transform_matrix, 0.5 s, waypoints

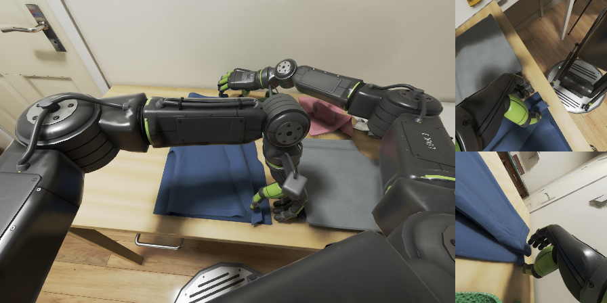R 659 -245 839, 55 18 -82, 32 86 40, 46, tips 15 16 125, 21 77 125, 4 77 126, -12 78 122, -28 80 109. L 219 -169 840, 4 47 -88, 43 79 43, 46, tips 15 -16 124, 21 -78 125, 4 -77 125, -12 -78 122, -28 -80 109. Base. Head -20 50. Camera 94 -30 1246, 60 -22 -77, -34 -94 0
right matrix: -0.774 0.323 0.545 0.659 0.482 0.858 0.176 -0.245 -0.411 0.399 -0.820 0.839; gripper: 0.046; thumb: 0.015 0.016 0.125; index: 0.021 0.077 0.125; middle: 0.004 0.077 0.126; ring: -0.012 0.078 0.122; little: -0.028 0.080 0.109
left matrix: -0.901 0.432 0.038 0.219 0.398 0.790 0.465 -0.169 0.170 0.435 -0.884 0.840; gripper: 0.046; thumb: 0.015 -0.016 0.124; index: 0.021 -0.078 0.125; middle: 0.004 -0.077 0.125; ring: -0.012 -0.078 0.122; little: -0.028 -0.080 0.109
base: 0.000 0.000 0.000
head: -0.352 0.879

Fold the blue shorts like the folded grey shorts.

right matrix: -0.794 0.377 0.478 0.648 0.462 0.884 0.071 -0.252 -0.395 0.277 -0.876 0.888; index: 0.021 0.078 0.125; middle: 0.005 0.078 0.126; ring: -0.013 0.078 0.122
left matrix: -0.909 0.414 -0.038 0.229 0.391 0.884 0.257 -0.167 0.140 0.219 -0.966 0.897; gripper: 0.047; index: 0.020 -0.077 0.126
